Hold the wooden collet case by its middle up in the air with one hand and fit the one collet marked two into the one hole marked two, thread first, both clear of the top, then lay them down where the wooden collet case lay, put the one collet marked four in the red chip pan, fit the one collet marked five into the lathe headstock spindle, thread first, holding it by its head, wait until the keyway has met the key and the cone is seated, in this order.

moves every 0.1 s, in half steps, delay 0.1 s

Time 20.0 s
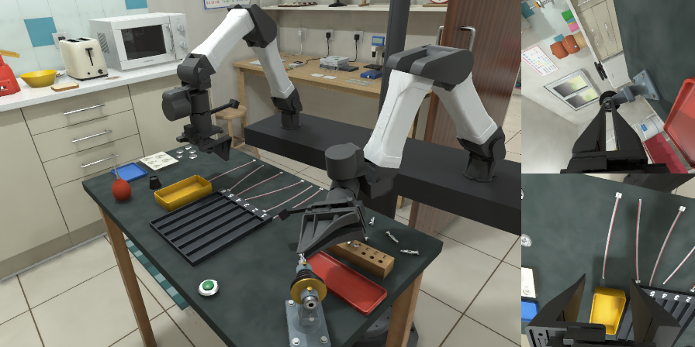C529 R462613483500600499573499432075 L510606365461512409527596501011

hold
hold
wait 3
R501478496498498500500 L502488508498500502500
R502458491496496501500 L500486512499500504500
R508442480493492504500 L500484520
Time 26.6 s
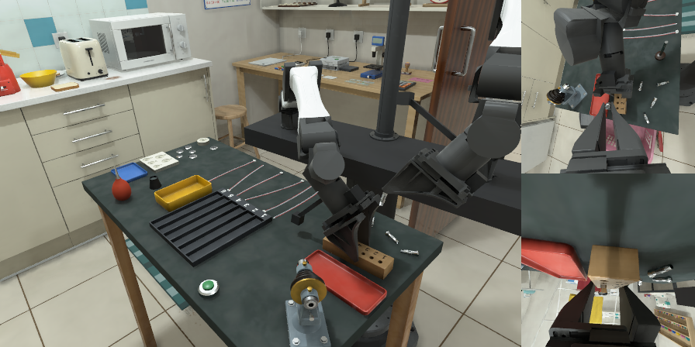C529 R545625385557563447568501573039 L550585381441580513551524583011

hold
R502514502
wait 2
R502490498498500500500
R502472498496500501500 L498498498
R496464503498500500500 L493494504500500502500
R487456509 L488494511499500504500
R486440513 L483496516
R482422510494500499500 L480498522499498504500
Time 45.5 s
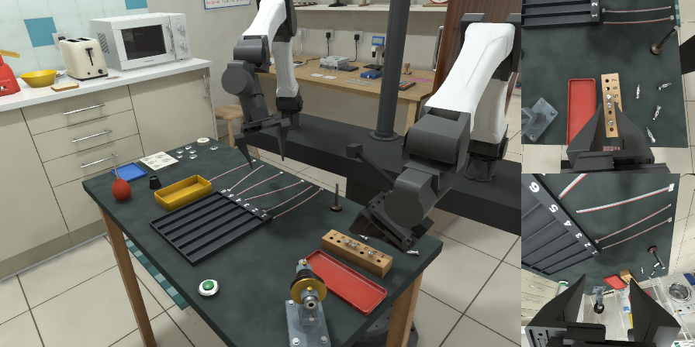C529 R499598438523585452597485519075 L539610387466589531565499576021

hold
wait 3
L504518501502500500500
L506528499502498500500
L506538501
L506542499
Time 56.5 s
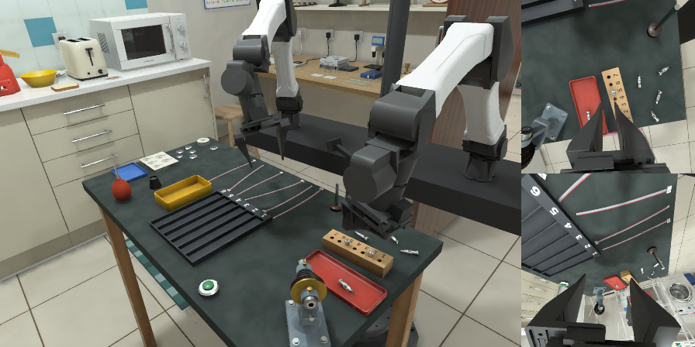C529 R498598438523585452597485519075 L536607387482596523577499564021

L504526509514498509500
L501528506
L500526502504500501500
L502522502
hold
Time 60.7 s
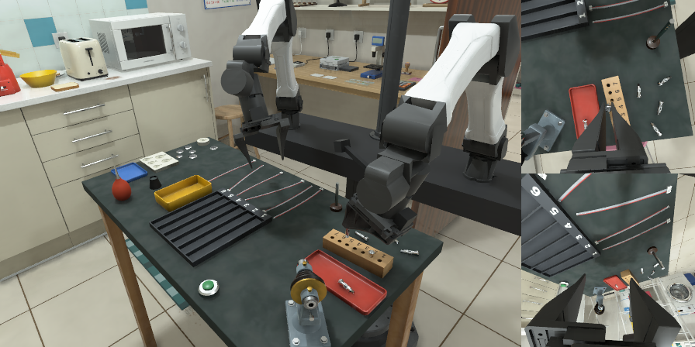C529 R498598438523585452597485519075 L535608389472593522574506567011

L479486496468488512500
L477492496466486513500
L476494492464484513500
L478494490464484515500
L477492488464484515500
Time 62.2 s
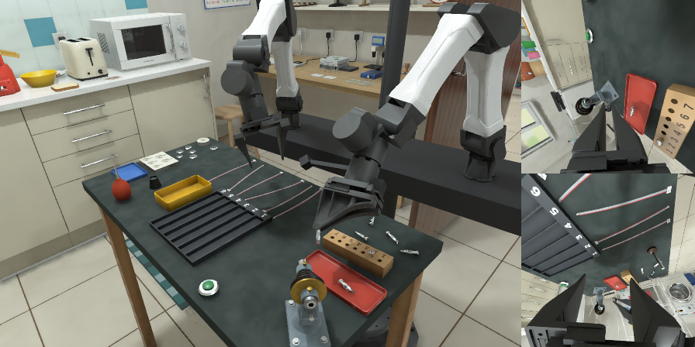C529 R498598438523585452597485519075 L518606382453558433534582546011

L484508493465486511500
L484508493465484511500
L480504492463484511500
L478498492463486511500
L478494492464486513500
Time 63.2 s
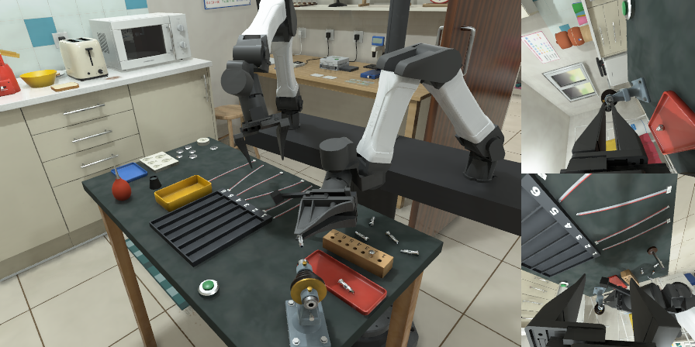C529 R498598438523585452597485519075 L510605375465507407511599504011

L499506476
L501506484
hold
hold
hold
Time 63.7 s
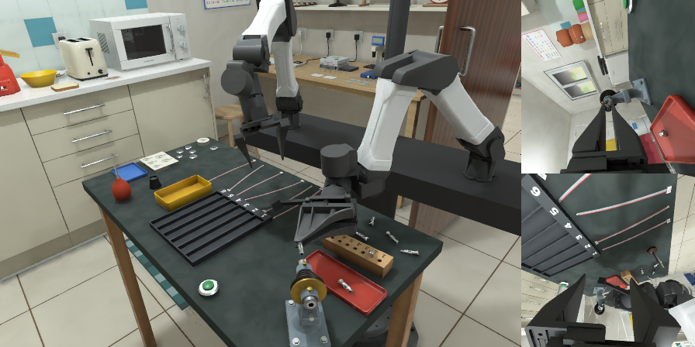C529 R498598438523585452597485519075 L510606372465507406511599503011

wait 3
L496502489
L496502480
L498502478
L498504480
L497504482
L497504484500502500500
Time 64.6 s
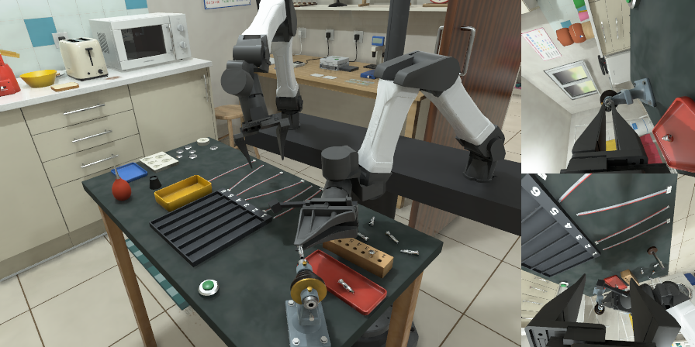C529 R498598438523585452597485519075 L510605368465506406510599503011

hold
hold
hold
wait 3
L500508492
L500508488
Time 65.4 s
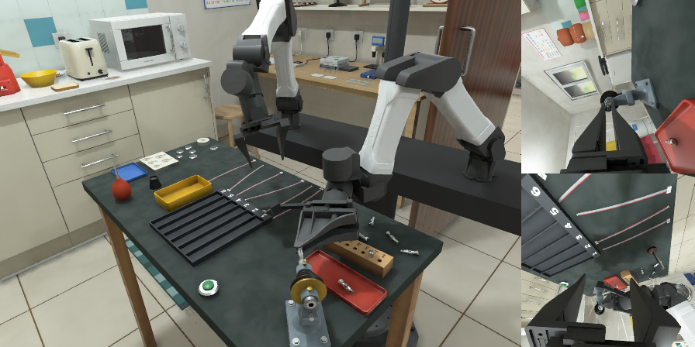C529 R498598438523585452597485519075 L510605367465506407509600503011

L500508488
L498508490
L498508490
L500506490
L500504490
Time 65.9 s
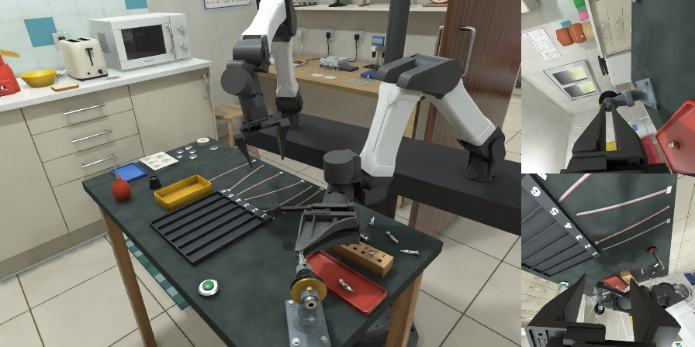C529 R498598438523585452597485519075 L510606365464506407509600503011

L498506492
L499506494
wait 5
L498506492498500498500
L500504488
L501504485
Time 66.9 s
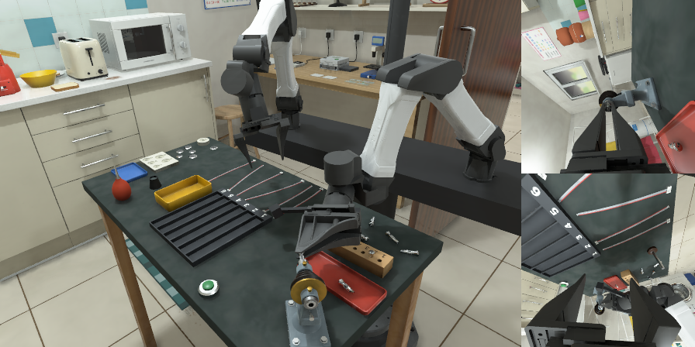C529 R498598438523585452597485519075 L510606364465505407509600502011

L501504485498500498500
L499508486
L499508484
L499496484502500500500
L499486484504500501500
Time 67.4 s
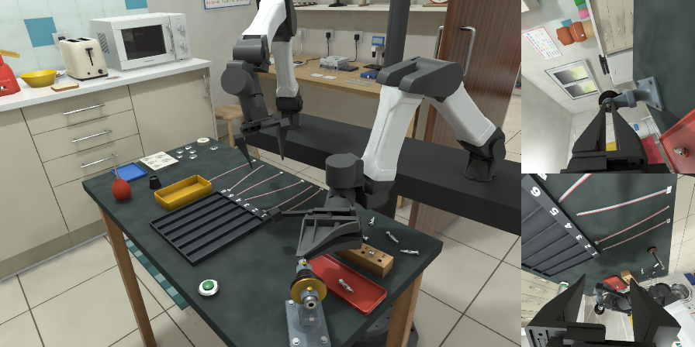C529 R498598438523585452597485519075 L510606361465504406509600501011

L499486486507500503500
L499488486
L501496485500500500500
L501502484498500498500
L501504484498500498500
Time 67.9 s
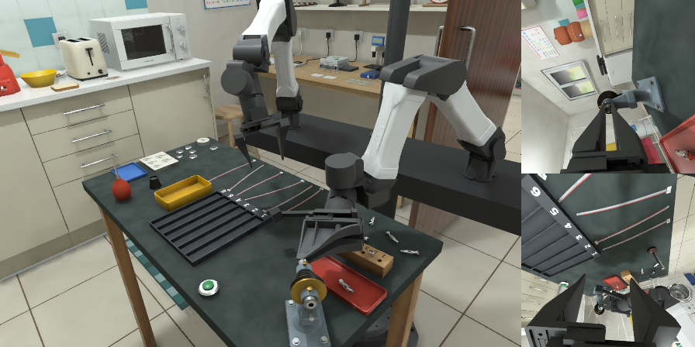C529 R498598438523585452597485519075 L510606360465507407510599504011

hold
hold
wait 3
L501504484500498500506
hold
hold
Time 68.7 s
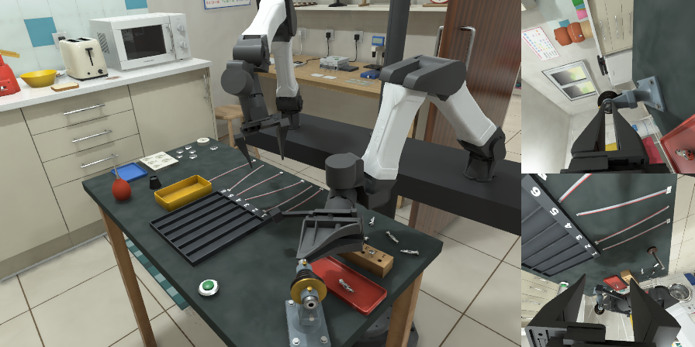C529 R498598438523585452597485519075 L510606360465507407510599504017

L501502484498500500500
L501498494
L500490510499500504500
L500488522
L503488526
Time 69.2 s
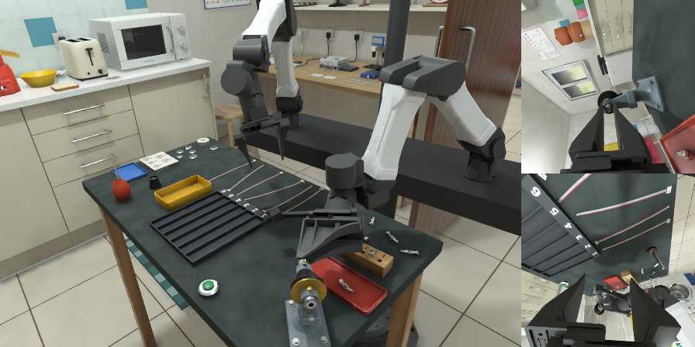C529 R498598438523585452597485519075 L510606361465506407509600503017

L499486525
hold
hold
hold
L501486504499500504496
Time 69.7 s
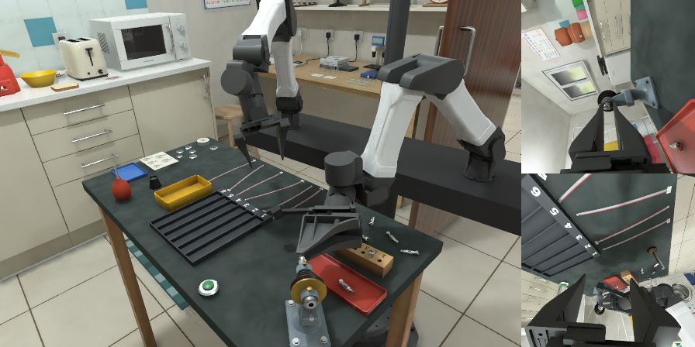C529 R498598438523585452597485519075 L510606364464507407510599503017

hold
L500484502499500504496
L498484502499500504497
L499484504499500504497
hold
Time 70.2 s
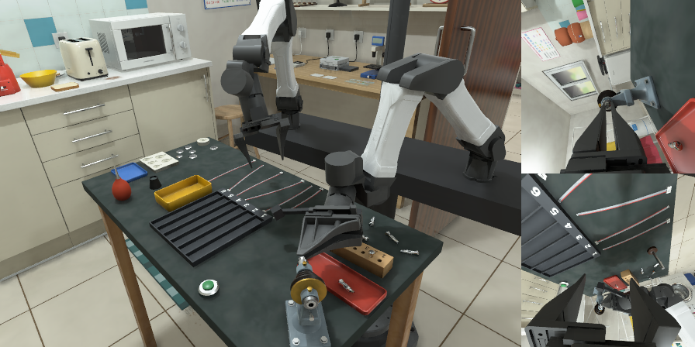C529 R498598438523585452597485519075 L510606364464507407510599503006

L500490498500500502500
L500500488500500500500
L497502486500500498500
L497502482
L498506482
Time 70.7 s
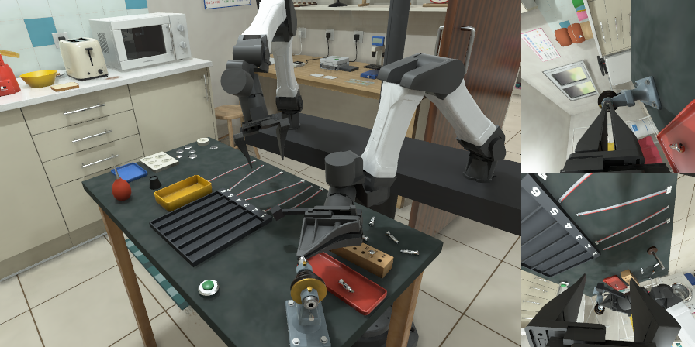C529 R498598438523585452597485519075 L510605362464506407510599503006

L501510484
L502514487
L502514487
L503512485
L505510483
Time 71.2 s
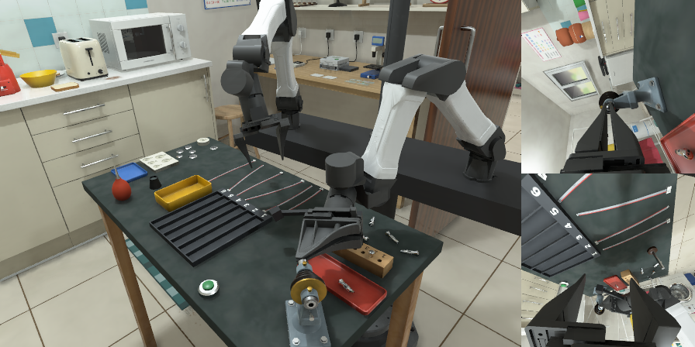C529 R498598438523585452597485519075 L510605361463506407509600503006

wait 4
L509510482
hold
hold
L505500497500496500500
L504492511500498502515
L505492526499500496500
L505490534500502490525
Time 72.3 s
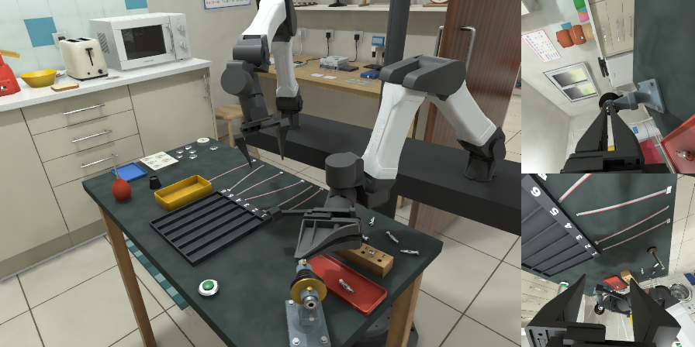C529 R498598438523585452597485519075 L510606363463507407511599503021

L498480543501504484500
L497470547500506478516
L501466547500508471500
L503470544502508467517
L500468543501508463500
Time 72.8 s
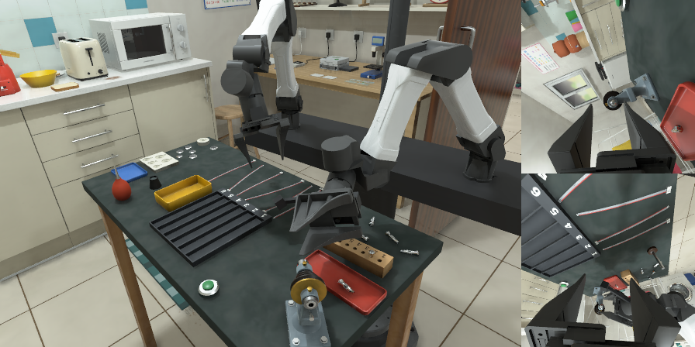C529 R498598438523585452597485519075 L510602372460515409528596503064

L498468541501508465505
L498466539502508467500
L499464535500508471500
L497464527500506478500
L498470519500502488500
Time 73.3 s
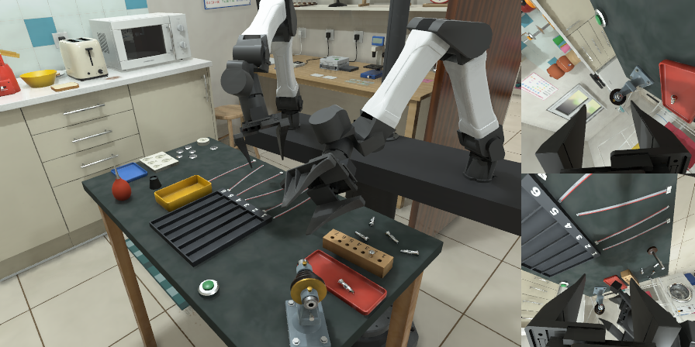C529 R498598438523585452597485519075 L510597382460529413555583503075

L498476511
L499482504498500498500
L496482501
hold
hold
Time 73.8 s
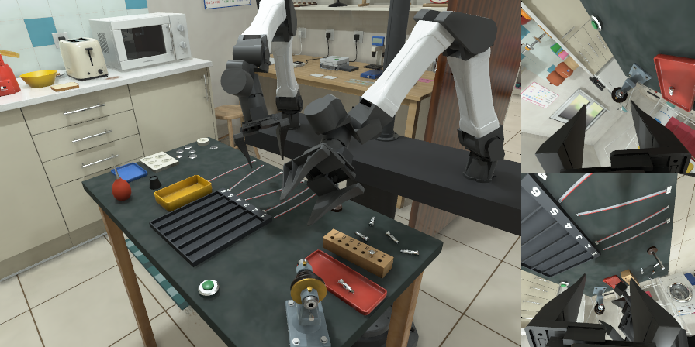C529 R498598438523585452597485519075 L510596383461531413559581502075

hold
hold
hold
hold
hold
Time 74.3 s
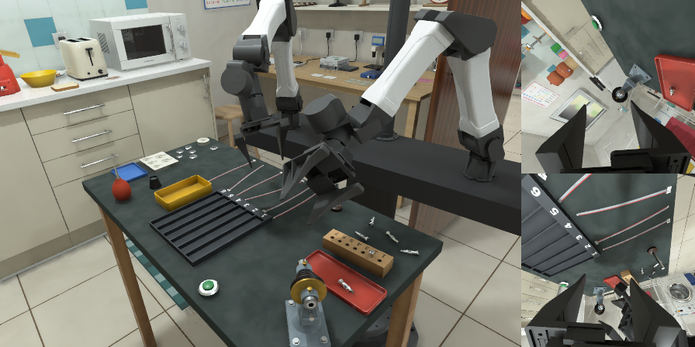C529 R498598438523585452597485519075 L510596383461531413559581502075

hold
hold
hold
hold
hold
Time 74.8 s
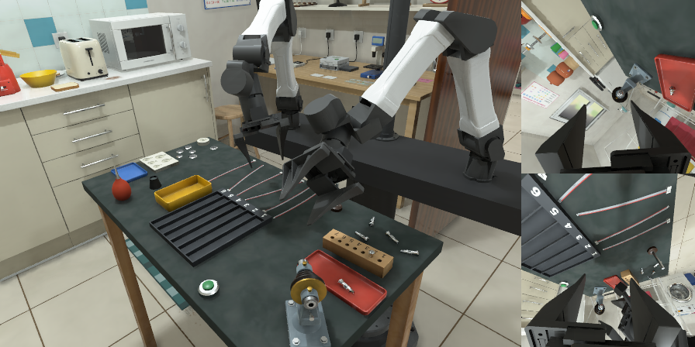C529 R498598438523585452597485519075 L510596383461531413559581502075

done
